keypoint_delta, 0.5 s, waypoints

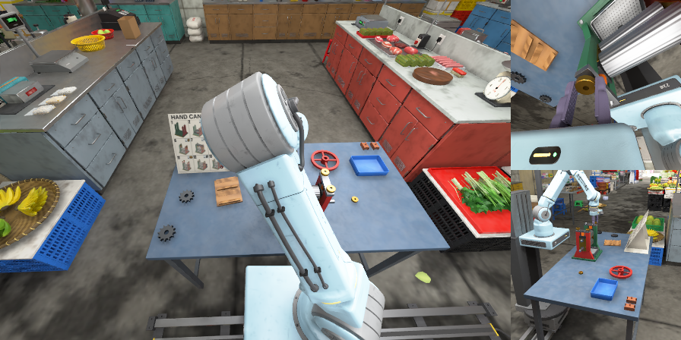R 98 528 442, -1 100 0, 93 1 -36, 27. Base. Head 0 49. Camera 779, 0 76 65, 100 0 0

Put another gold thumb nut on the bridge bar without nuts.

R501501500487500505512500495 B500500500
